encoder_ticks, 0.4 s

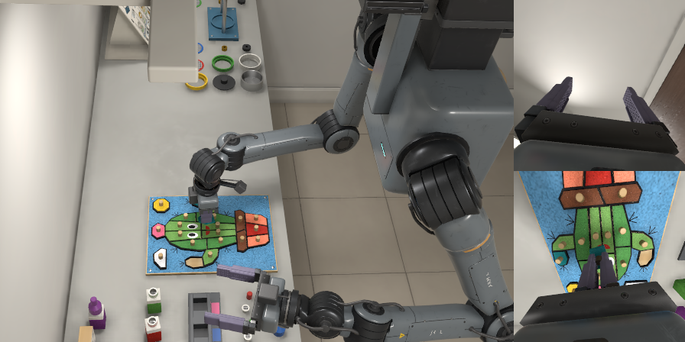R joints 4 -2 -10 88 -30 -92 34, 432 -131 73, 0 -1 -100, -11 99 -1, 11. L joints -36 14 22 137 -25 -7 29, 428 296 399, 97 -26 -3, 26 97 0, 94. Torso joints 573. Base. Camera 486 907 1470, -11 -65 -75, -99 8 8
2092,2030,1932,3048,1708,996,2432,11,1643,2207,2301,3609,1767,1971,2373,94,573,0,0,2048

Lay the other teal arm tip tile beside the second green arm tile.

2203,1987,1786,2894,1812,1038,2538,0,1643,2207,2301,3609,1767,1972,2373,94,573,0,0,2048
